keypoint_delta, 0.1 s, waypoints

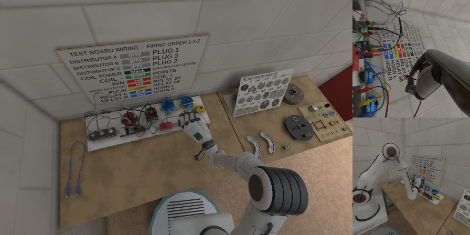R 151 775 409, -11 27 96, -78 -62 9, 0, tips 24 51 155, 26 77 157, 9 64 90, -14 61 80, -31 59 72. Base. Camera 989, 10 89 44, 99 -11 0

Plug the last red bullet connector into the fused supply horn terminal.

R468535493445490493432497477t501512494i502489493m500500500r499501500l501500500 B500500500
